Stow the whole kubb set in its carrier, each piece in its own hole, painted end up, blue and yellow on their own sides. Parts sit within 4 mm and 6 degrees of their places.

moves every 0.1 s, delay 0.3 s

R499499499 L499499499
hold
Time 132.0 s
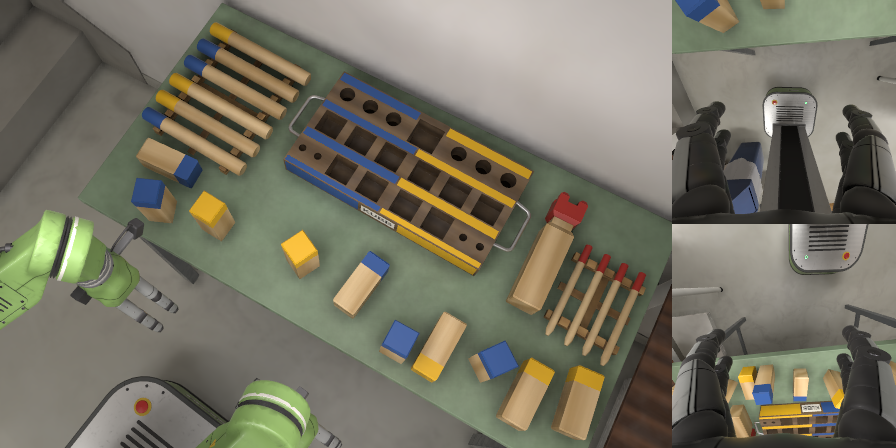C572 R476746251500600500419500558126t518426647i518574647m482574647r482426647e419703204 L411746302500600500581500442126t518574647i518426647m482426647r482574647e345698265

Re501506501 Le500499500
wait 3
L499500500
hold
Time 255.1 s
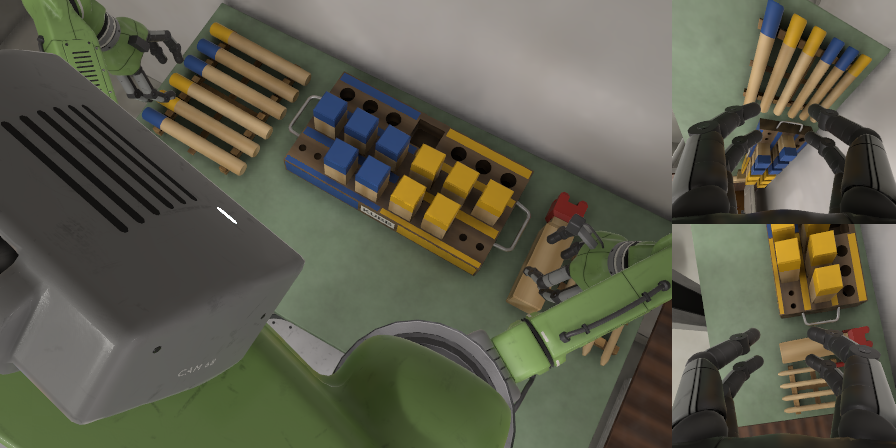C572 R579746312463590524563506578052t518466646i518534646m482534646r482466646e533695263 L417750401536593507517486597052t519534646i518466646m482466646r482534646e416709325

R500523499e500523500 L500522499e500523500
R500523499e500523500 L500522499e500523500
R500522499e500523500 L500522499e500523500
R499522499e500523500 L500522499e500523501
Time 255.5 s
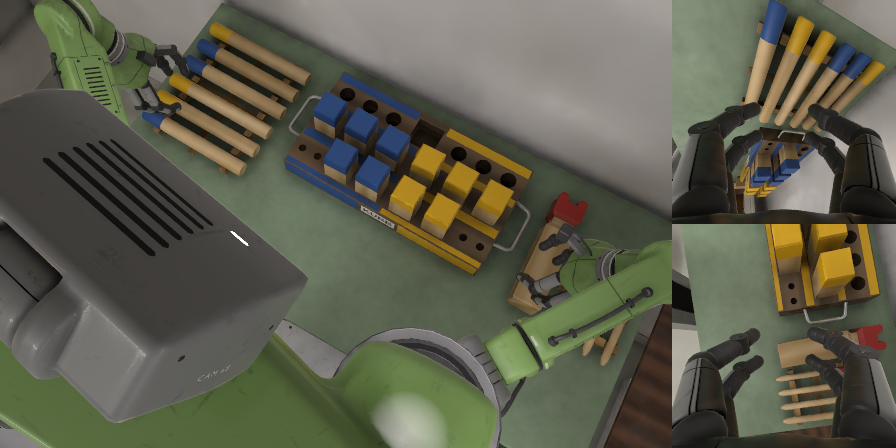C572 R578757312463590524563506577052t518466646i518534646m482534646r482466646e533706263 L417760401537593507517486597052t519534646i518466646m482466646r482534646e416719325

R499522499e500523500 L499522499e500523500
R500520499e501522500 L499520499e500522501
R500515499e501518501 L499515499e500520501
R500508499e501511500 L500508499e500512501
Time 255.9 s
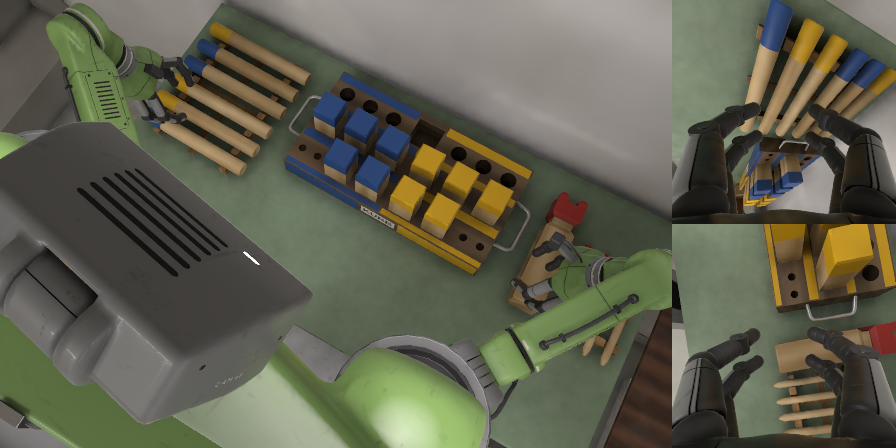C572 R578765312463590524563506578052t518466646i518534646m482534646r482466646e533713263 L417769401536593507517486597052t519534646i518466646m482466646r482534646e416726325

hold
hold
hold
hold
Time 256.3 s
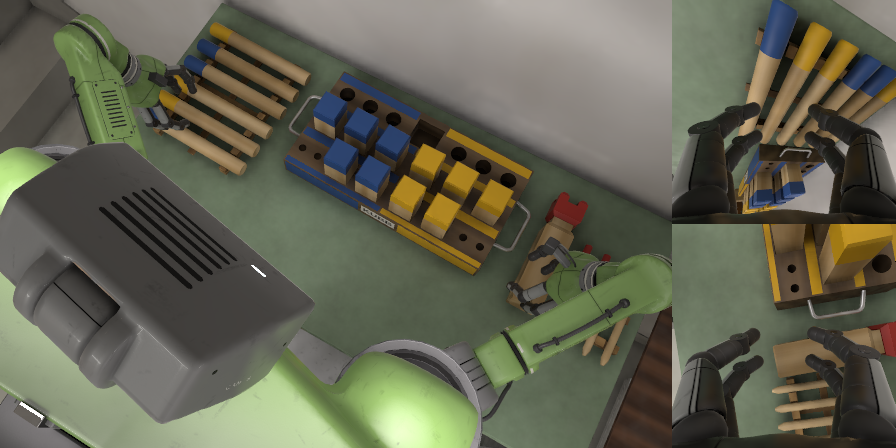C572 R579771312463590524563506577052t518466646i518534646m482534646r482466646e533720263 L417774401536593507517485597052t519534646i518466646m482466646r482534646e416734325

L493500494506505504500t500497500i500503500m500503500r500497500
L486499488512510508500t500495500i500505500m500505500r500495500
L480496480516514512500
L477495476518516514500t500496500i500505500m500505500r500495500
L482504481515514513500t500497499i500505499m500505499r500495499
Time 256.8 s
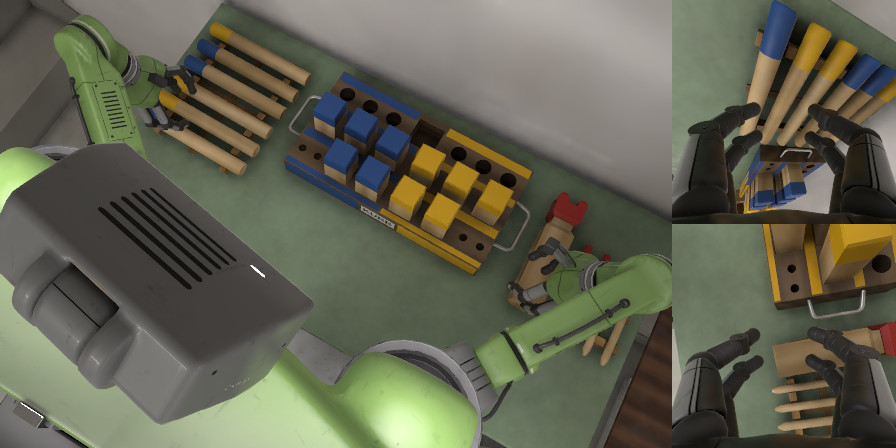C572 R579771312463590524563506578052t518466646i518534646m482534646r482466646e533720263 L416774400535593509520483596051t519533646i518466646m482466647r482534646e417734323

L490516489511511510500t500490497i500515496m500516496r500485496
L498521498t500499500i500503500m500503500r500498500
L502519503502502502500t500494499i500509498m500509498r500491498
L502511503t500504502i500493502m500493502r500507502
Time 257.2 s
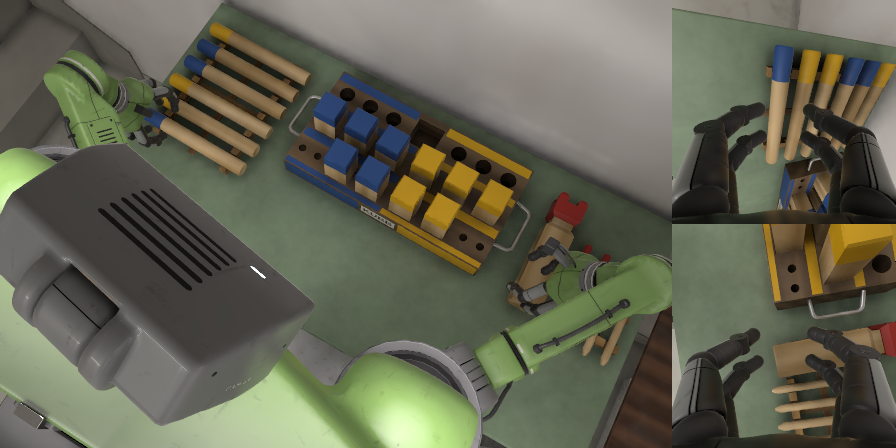C572 R579771312463590524563506578052t518466646i518534646m482534646r482466646e533720263 L407775392520594527546467582037t519527646i518474646m482474646r482526646e422739306

L500504500
Lr500507502
hold
L500500499
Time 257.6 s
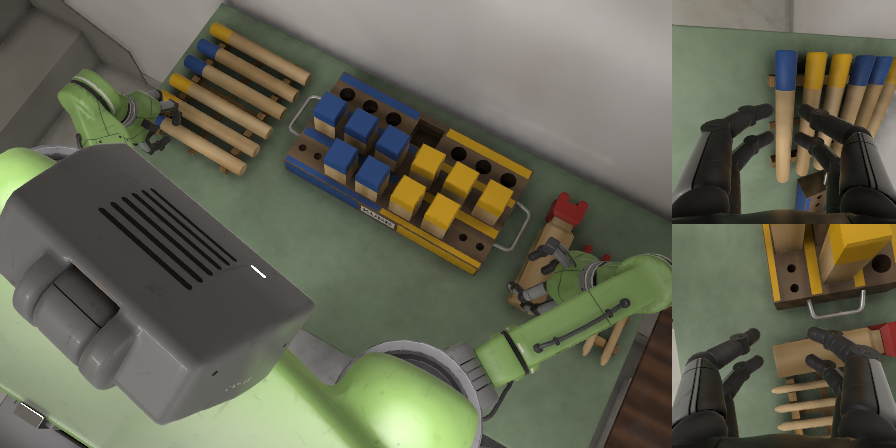C572 R579771312463590524563506578052t518466646i518534646m482534646r482466646e533720263 L407781393518594529550466580030t519524646i518478645m482478646r482522645e422740305

Lm500499500
L500503501
L501508503
L502513504
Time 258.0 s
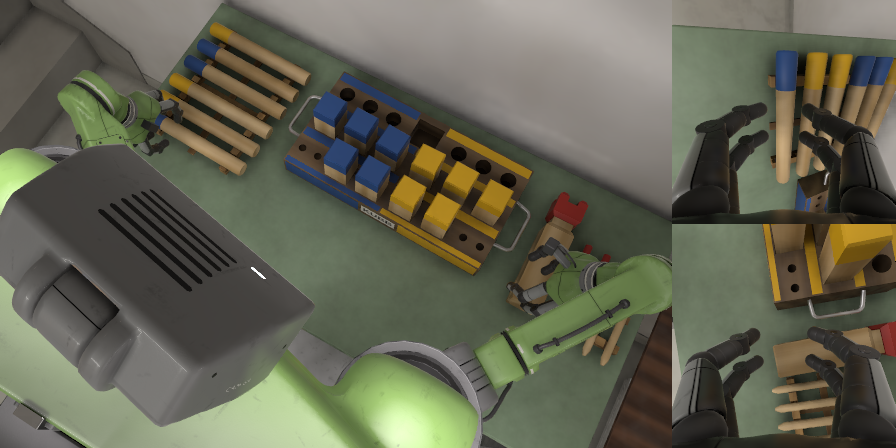C572 R579771312463590524563506578052t518466646i518534646m482534646r482466646e533720263 L407781393518594529550466580037t519527647i518473646m482474647r482527647e422740305

L503517505
L504518505500500499500
L503517505
L502514504500500500500
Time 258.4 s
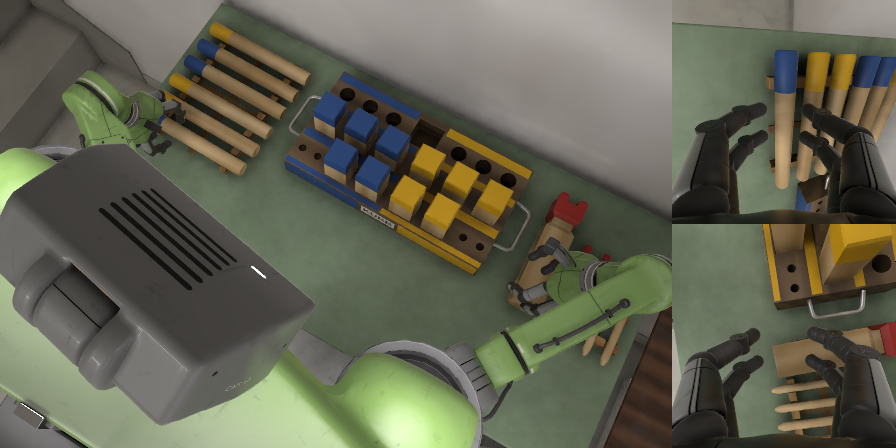C572 R579771312463590524563506578052t518466646i518534646m482534646r482466646e533720263 L408785395518594529550466580038t519527647i518473646m482473647r482527647e422741306

L502510503
L501506501
hold
hold
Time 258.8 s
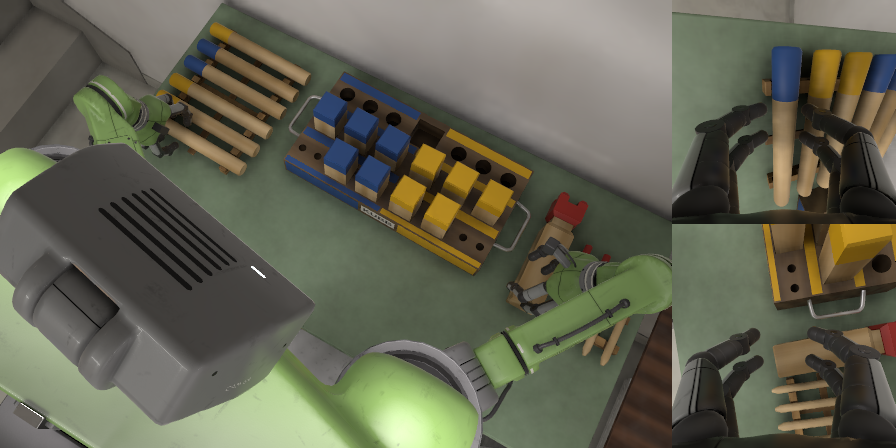C572 R579771312463590524563506578052t518466646i518534646m482534646r482466646e533720263 L409792397519594528550466580038t519527647i518473646m482473647r482527647e422743307

hold
Lt500494500i500505500m500505500r500494500
Lt500489500i500511500m500511500r500489500
Lt500494498i500508498m500508498r500492498
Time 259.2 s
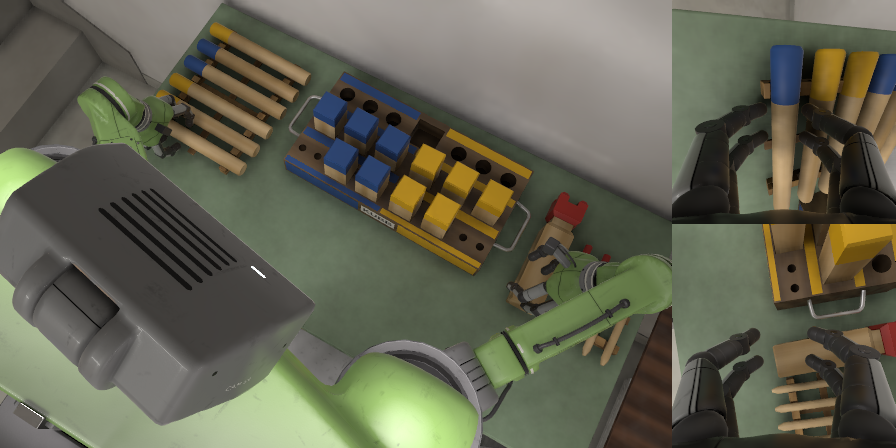C572 R579771312463590524563506578052t518466646i518534646m482534646r482466646e533720263 L409793397519594529550466580038t519527647i518473646m482473647r482527647e422743307

Lt500488495i500518493m500519493r500482493
Lt500480491i500529486m500529486r500471486
Lt500478491i500531486m500531485r500469485
L500494499i500530486
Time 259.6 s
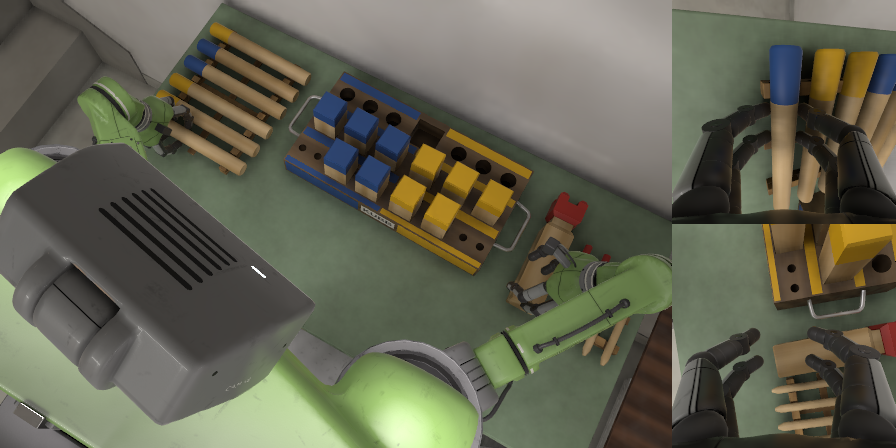C572 R579771312463590524563506578052t518466646i518534646m482534646r482466646e533720263 L409794397519594529550466580024t519520646i518480646m482480646r482520646e422743307

L500485499
L501474501501501501500
L505464503502502502500
L514459509505504505500
L526459517509506509500
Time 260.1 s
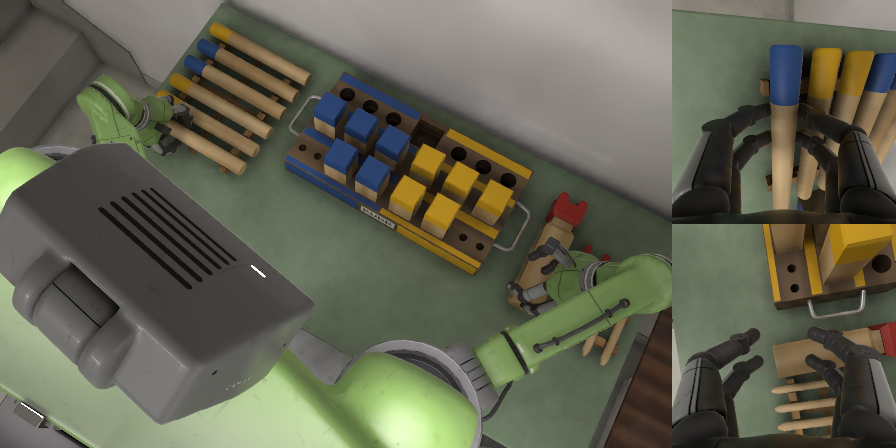C572 R579771312463590524563506578052t518466646i518534646m482534646r482466646e533720263 L409790397518594529550466580023t519520646i518480645m482480646r482520646e422742307

L537462522513509512500
L544466524517511514500
L547469523520512514500
L548472521521513514500
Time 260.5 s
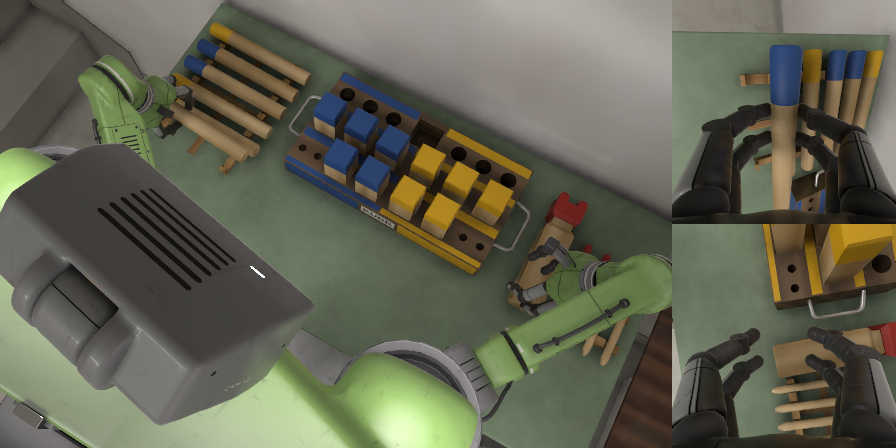C572 R578771312463590524563506578052t518466646i518534646m482534646r482466646e533720263 L417773403511592537559464573023t519520646i518480645m482480646r482520646e423740308

L547474519522513514500
L548475517523513513500
L548475514524513512500
L549475512525514512500
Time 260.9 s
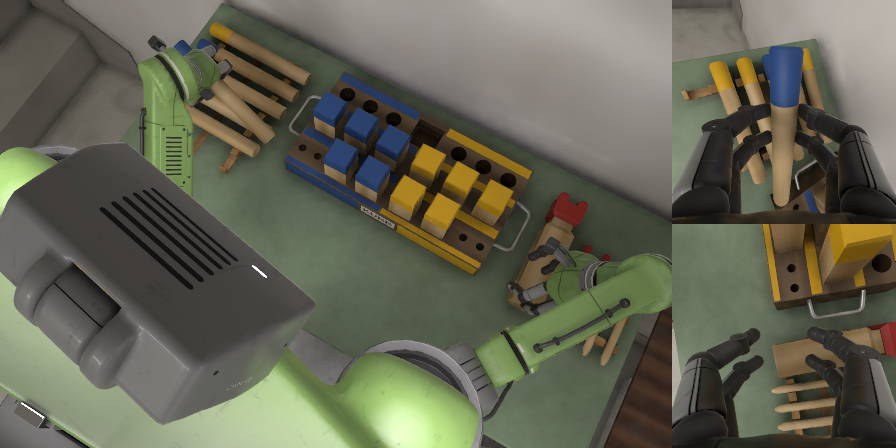C572 R579771312463590524563506578052t518466646i518534646m482534646r482466646e533720263 L434762412501582557576462553023t519520646i518480645m482480646r482520646e425741306

L549476510525514512500
L550477507525515512500
L551478502524515512500
L552480497524515511500
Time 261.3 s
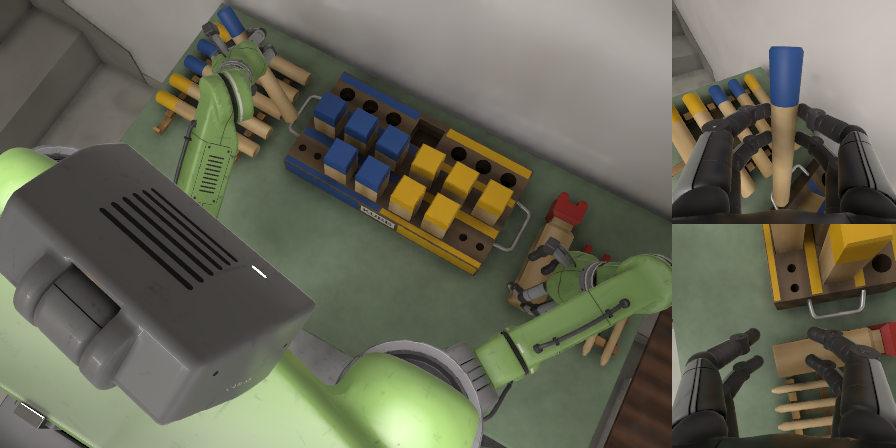C572 R579771312463590524563506578052t518466646i518534646m482534646r482466646e533720263 L457750420501555583592467521023t519520646i518480645m482480646r482519646e426744303

L553482490522516509500
L554485481519517508500
L553488475517517506500
L550493471515516505500
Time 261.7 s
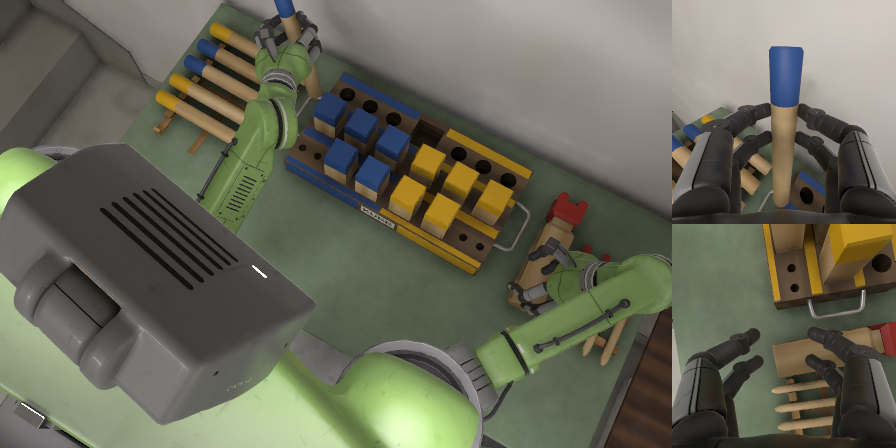C572 R579771312463590524563506578052t518466646i518534646m482534646r482466646e533720263 L477741422510529595598479496023t519520646i518480645m482480646r482520646e426745303

L542500473512514505500
L533508477509511504500
L521516485506508502500
L509520493
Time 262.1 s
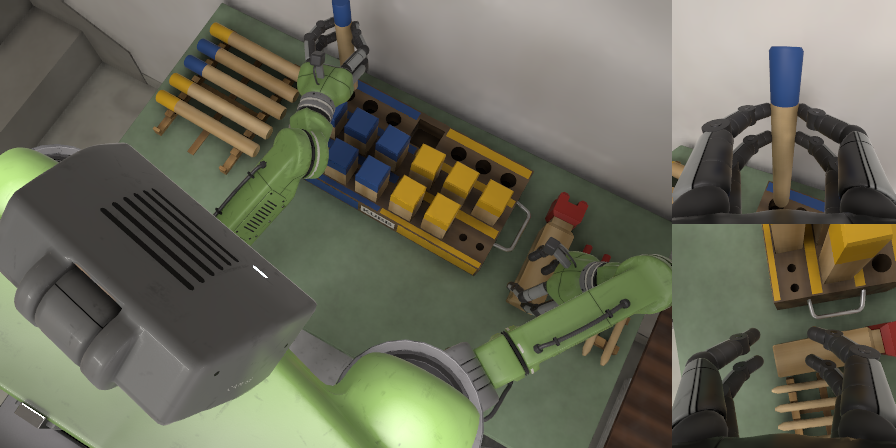C572 R579771312463590524563506578052t518466646i518534646m482534646r482466646e533720263 L502735411533506594594494468023t519520646i518480645m482480645r482520646e425747301

L501516498
hold
hold
hold
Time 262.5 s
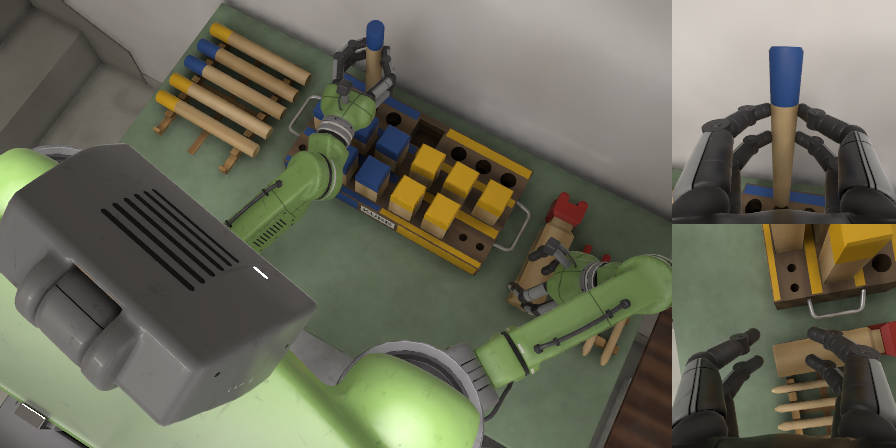C572 R579771312463590524563506578052t518466646i518534646m482534646r482466646e533720263 L511741405541500591591500459023t519520646i518480645m482480645r482520646e424749301

L498498500498500501500
L498496500496500502500
L498498499496500502500
L498501499497500501500
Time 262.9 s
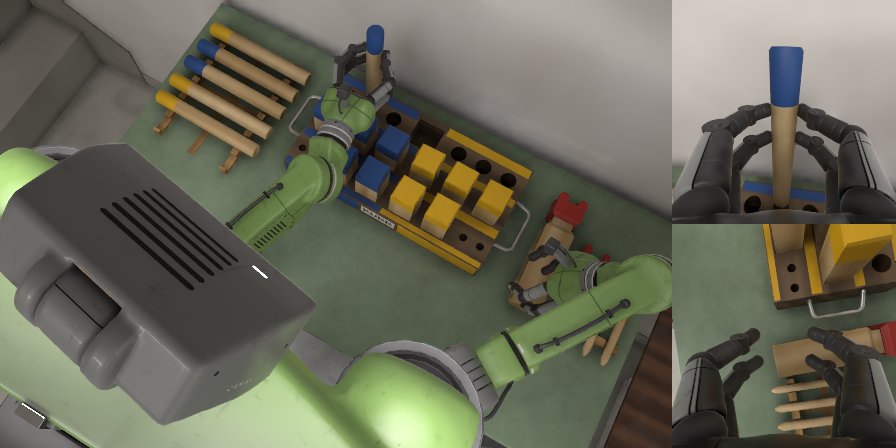C572 R579771312463590524563506578052t518466646i518534646m482534646r482466646e533720263 L510742405541500591591500459023t519520646i518480645m482480645r482520646e424749301

hold
hold
hold
L499502500
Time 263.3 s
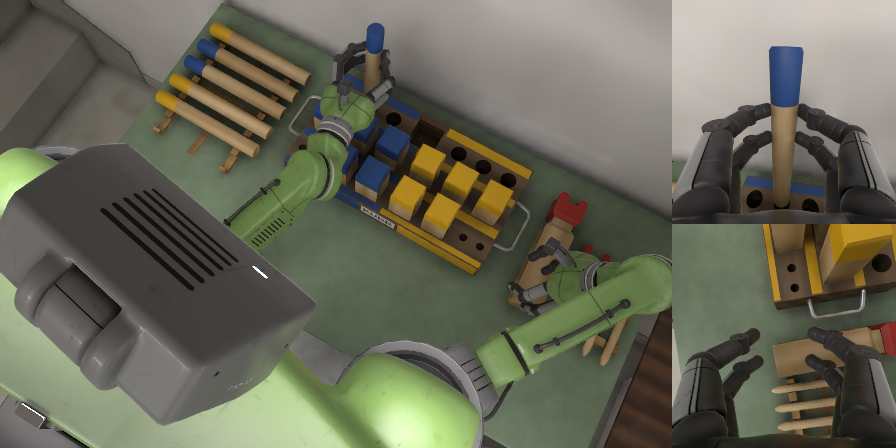C572 R579771312463590524563506578052t518466646i518534646m482534646r482466646e533720263 L510742405541506591591500459023t519520646i518480645m482480645r482520646e424748301

L499505500499500500500
L499506499
L499505499
L499505499
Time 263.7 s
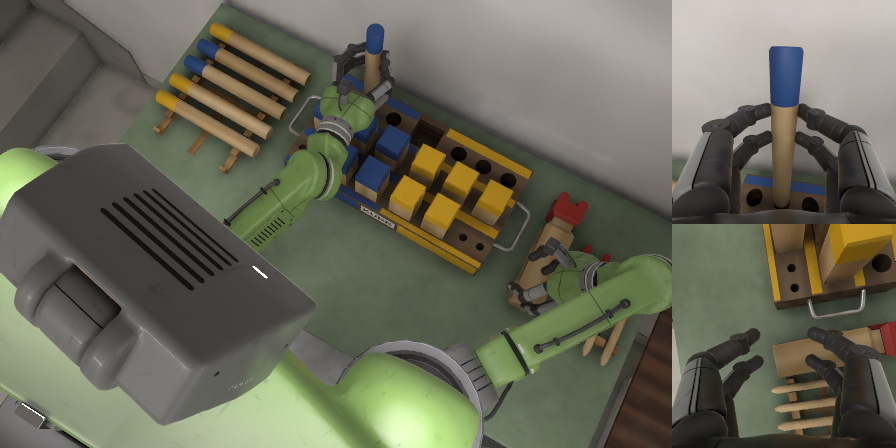C572 R579771312463590524563506578052t518466646i518534646m482534646r482466646e533720263 L510743406541506591591500459023t519520646i518480645m482480645r482520646e424748301

L499506499
L499508499
L499510500
L499513500
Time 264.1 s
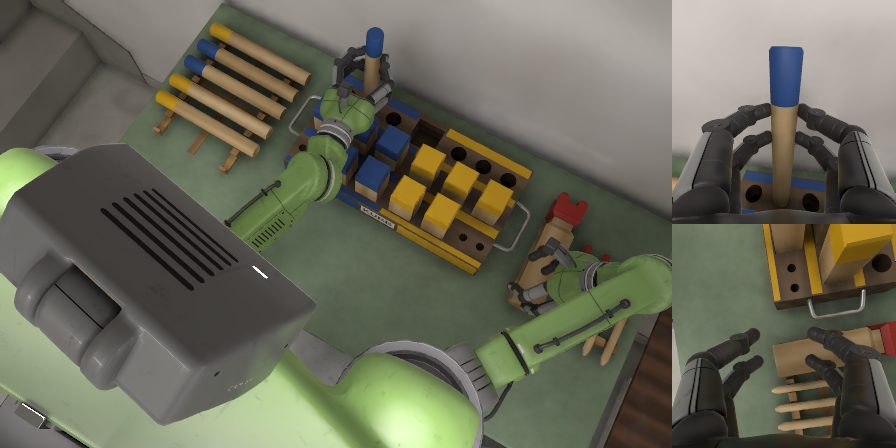C572 R579771312463590524563506578052t518466646i518534646m482534646r482466646e533720263 L510746405541507591591499459023t519520646i518480645m482480646r482520646e424748301

L499513499
L499512499
L499511499
L499508500
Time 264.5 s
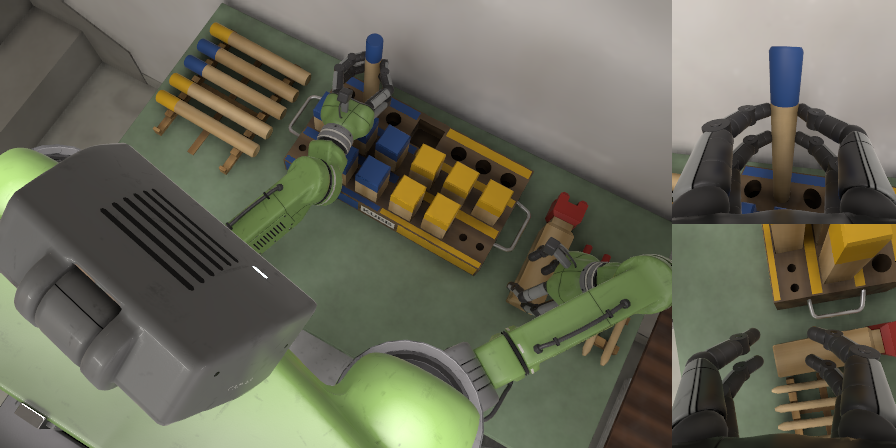C572 R579771312463590524563506578052t518466646i518534646m482534646r482466646e533720263 L510751405541507591591499459023t519520646i518480645m482480645r482520646e424749300

L499505500
L499502499
hold
hold
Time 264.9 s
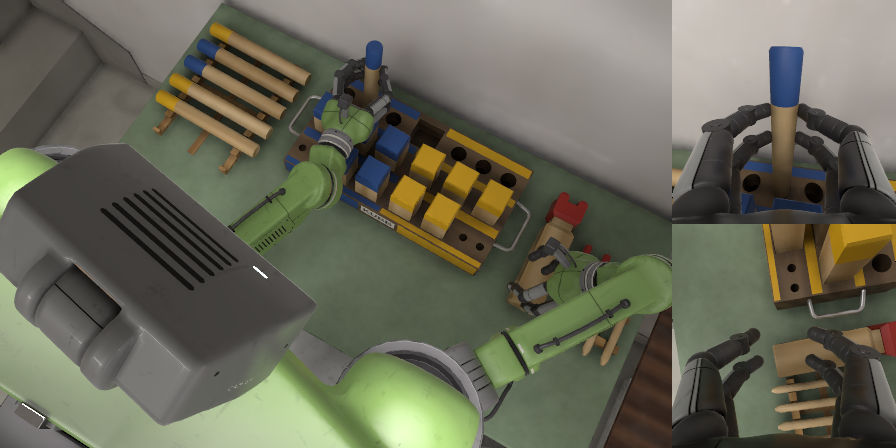C572 R579771312463590524563506578052t518466646i518534646m482534646r482466646e533720263 L510755406541507591591499459023t519520646i518480645m482480645r482520646e424750300

hold
L499500500t500484493i500523491m500523490r500477490
Lt500494498i500508497m500508497r500492497
Lt500501500i500499500m500499500r500501500
Lt500501500i500499500m500499500r500501500
Lt500502500i500499500m500499500r500501500
Lt500502500i500499500m500498500r500502500
Lt500503500i500497500m500497500r500503500
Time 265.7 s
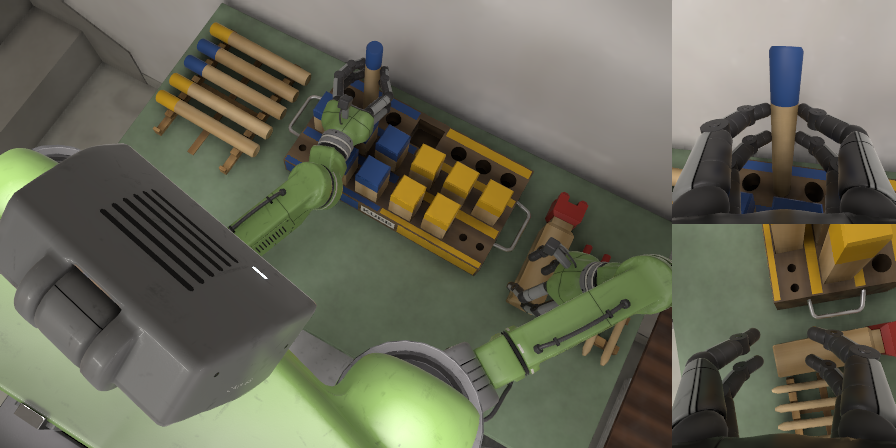C572 R579771312463590524563506578052t518466646i518534646m482534646r482466646e533720263 L510755405541507591591499459028t519522646i518478646m482478646r482522646e424750300

Lt500502500
Lt500502500m500498500r500503500
Li500498500m500498500
L498498498t500502501i500498501
L495495491m500499501
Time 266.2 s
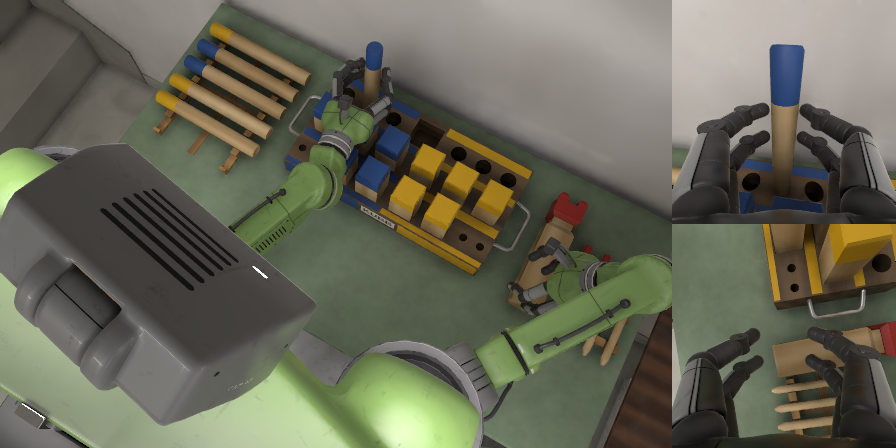C572 R579771312463590524563506578052t518466646i518534646m482534646r482466646e533720263 L510755405541507591591499459034t519525646i518475646m482475646r482525646e424750300

L490492483t500501500
L483489475498498499500r500501501
L477487473495496498500
L466492483489490496500
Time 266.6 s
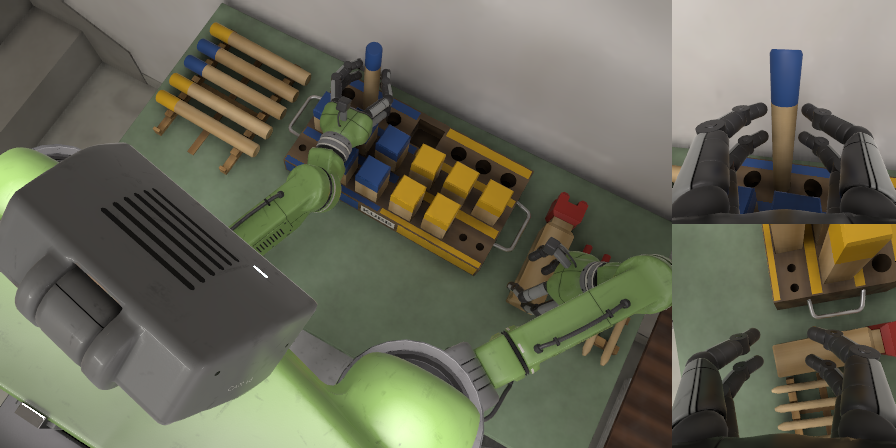C572 R579771312463590524563506578052t518466646i518534646m482534646r482466646e533720263 L509754403541507591591499459038t519527647i518473647m482473646r482526646e423749300

L457499497483484493500
L454505508478481492500
L454509513476481491500
L454510515476481491500
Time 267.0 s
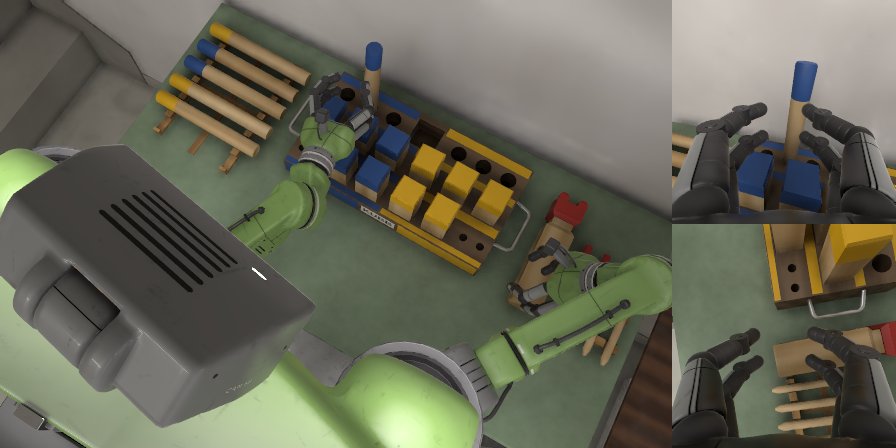C572 R579771312463590524563506578052t518466646i518534646m482534646r482466646e533720263 L497751395533516593595491469038t519527646i518473647m482473647r482527647e414747294

L454510516476481491500
L452510515476481491500
L450511513476482490500
L448511510476483489500
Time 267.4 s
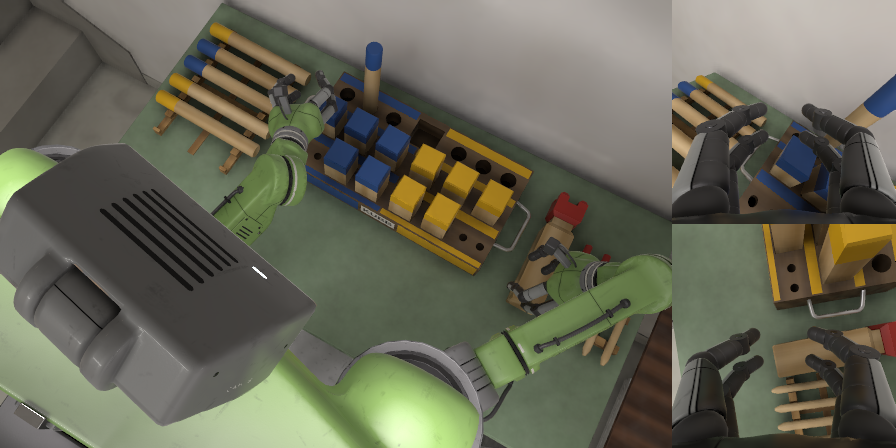C572 R579771312463590524563506578052t518466646i518534646m482534646r482466646e533720263 L478755400512544589596473500038t519527646i518473647m482473647r482527647e415745292

L447510507477484488500
L445510503478485488500
L443511501479485487500
L442511499480485487500
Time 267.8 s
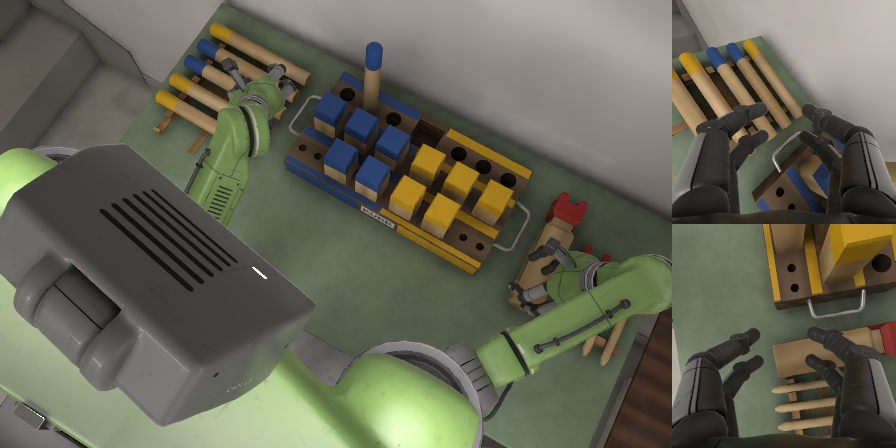C572 R579771312463590524563506578052t518466646i518534646m482534646r482466646e533720263 L457761404502571571587465533038t519527646i518473647m482473647r482527647e421743296

L442512497481486486500
L444514496483487486500
L448517496485488487500
L458521498488490489500
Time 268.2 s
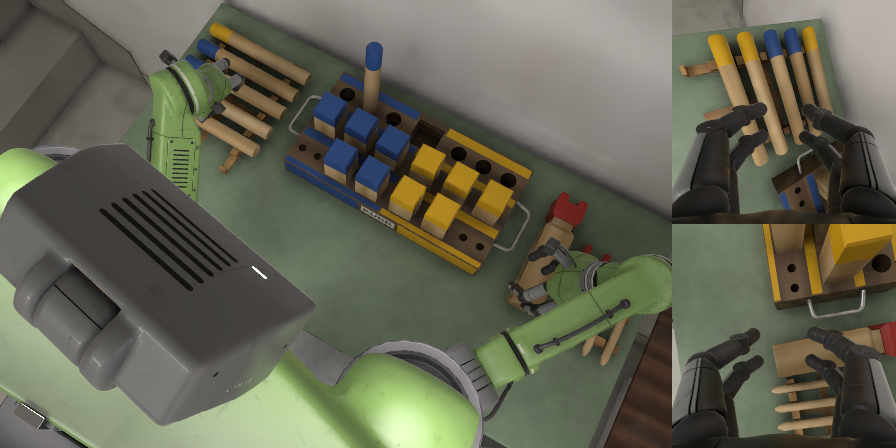C572 R579771312463590524563506578052t518466646i518534646m482534646r482466646e533720263 L434766404505588548570463560038t519527646i518473647m482473647r482527647e424741302

L470524500491493491500
L486523503495496496500
L497519504
L502511502
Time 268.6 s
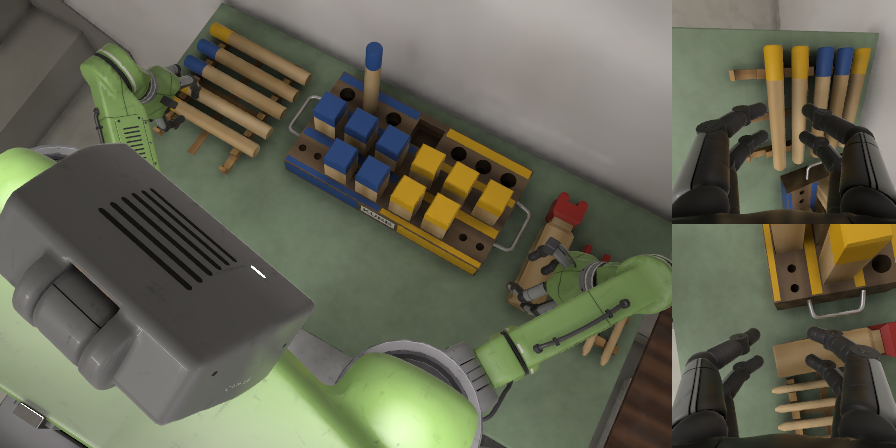C572 R579771312463590524563506578052t518466646i518534646m482534646r482466646e533720263 L415775402517593531553464577038t519527646i518473647m482473647r482527647e422740311

L501504500500500500500
hold
hold
L501507502
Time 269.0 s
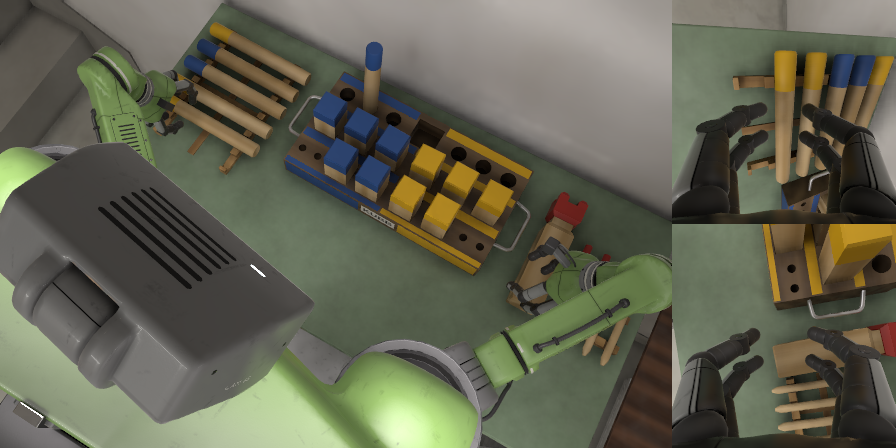C572 R579771312463590524563506578052t518466646i518534646m482534646r482466646e533720263 L413781404519594529550466579038t519527646i518473647m482473647r482527647e421741313

L503516504
L505521506
L505522506501499501500
L504519505
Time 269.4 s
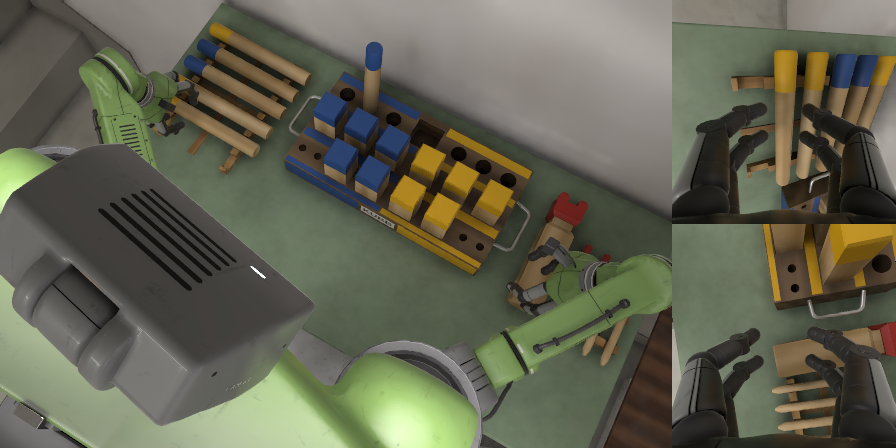C572 R579771312463590524563506578052t518466646i518534646m482534646r482466646e533720263 L414785405519594529550466579038t519527646i518473647m482473647r482527647e421742314

L502513503
L501506501
hold
hold
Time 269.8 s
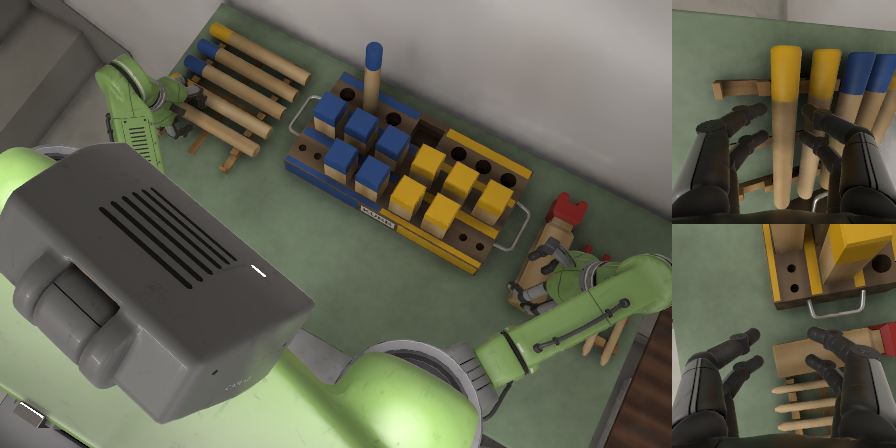C572 R579771312463590524563506578052t518466646i518534646m482534646r482466646e533720263 L416792407518594529550466580038t519527646i518473647m482473647r482527647e421743314

hold
Lt500495500i500506500m500506500r500494500
Lt500489500i500511500r500489500
Li500505500m500506500r500494500
Lt500501501i500502500m500506500r500494500
L499500499t500496498i500509497m500509497r500491497
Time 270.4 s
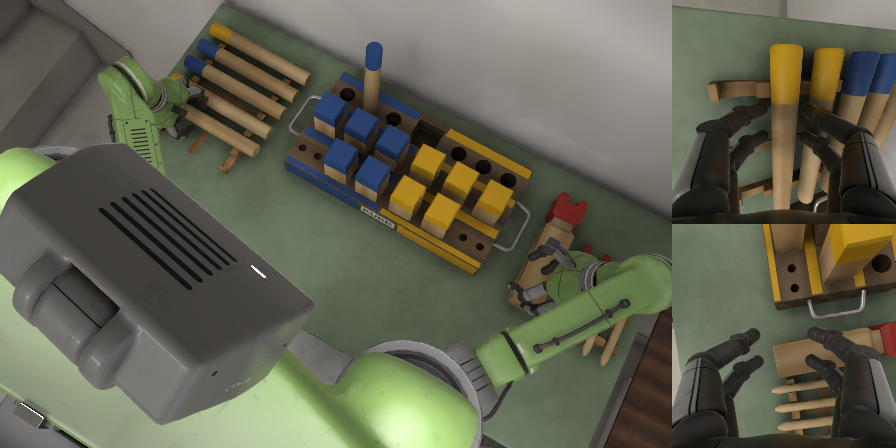C572 R579771312463590524563506578052t518466646i518534646m482534646r482466646e533720263 L416793407518594529550466580035t519526646i518474647m482475647r482526647e421743314

Lt500486494i500523491m500521491r500479491
Lt500477490i500532485m500531485r500467484
Lt500476489i500534483m500533484r500465482
L499494499m500533484
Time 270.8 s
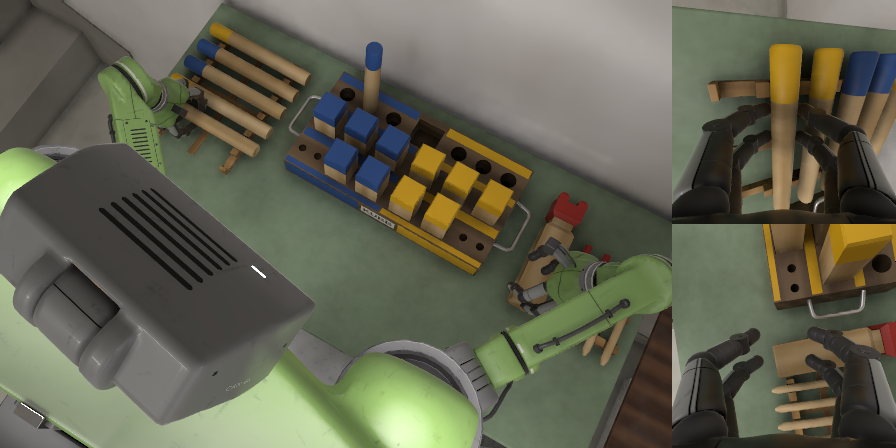C572 R579771312463590524563506578052t518466646i518534646m482534646r482466646e533720263 L416793407518594529550466580026t519521647i518479647m482479647r482521647e421743314

L499485499
L502474501501501500500i500534483
L506466503502501501500
L515460508505502504500
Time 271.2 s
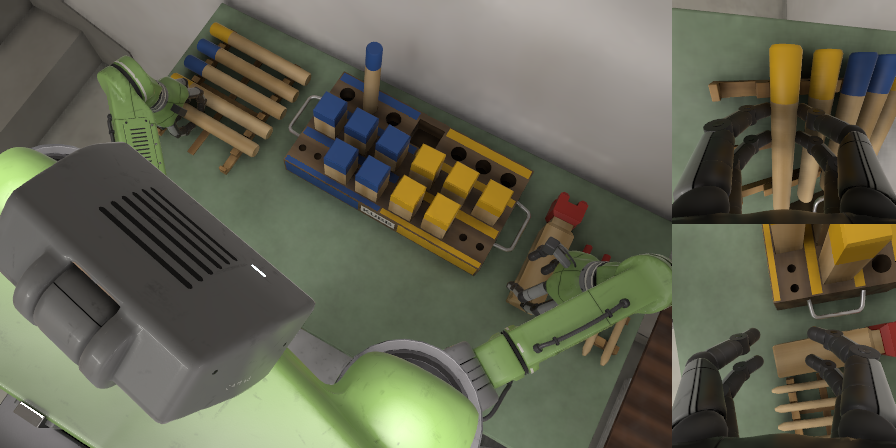C572 R579771312463590524563506578052t518466646i518534646m482534646r482466646e533720263 L416791407517594530550466580023t519519646i518480646m482480646r482519647e421743314

L526458515509504507500
L536459520513506509500
L542461523515507509500
L545463523517508509500
